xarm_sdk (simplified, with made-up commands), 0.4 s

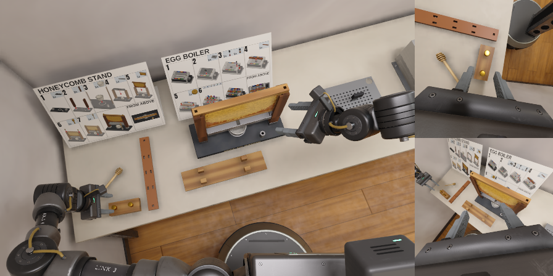R 476 51 467, 35 60 -72, 86 -50 0, 70. L 299 637 128, 6 -34 -94, -98 -17 0, 46. Base. Camera 146 231 1284, 32 4 -95, 0 -100 -5
right.set_servo_cartesian([476.4, 51.1, 467.2, -179.7, -44.1, 59.7])
right.set_gripper_position(544)
left.set_servo_cartesian([298.7, 637.4, 127.7, -179.9, -20.4, -80.0])
left.set_gripper_position(354)
base.move(0.0, 0.0, 0.0)

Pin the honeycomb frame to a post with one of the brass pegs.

right.set_servo_cartesian([476.4, 50.9, 467.2, -179.7, -44.1, 59.7])
left.set_servo_cartesian([293.1, 646.1, 111.3, -179.7, -20.2, -80.0])
